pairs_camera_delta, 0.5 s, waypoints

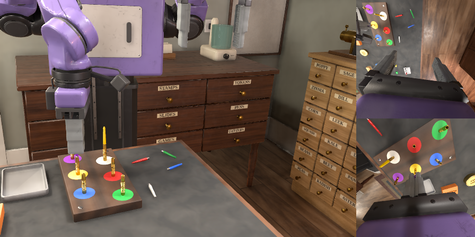R -196 53 667, -5 94 35, 14 35 -93, 4. L 59 -141 624, -5 93 36, 97 -3 23, 94. Camera 1179, 5 -93 -36

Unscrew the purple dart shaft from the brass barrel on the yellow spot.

R: position x=+0 y=+0 z=+0 rotation rx=+4.4 ry=-68.8 rz=-26.2 grip=-4 | L: position x=-1 y=+0 z=+0 rotation rx=+0.0 ry=+0.0 rz=-0.1
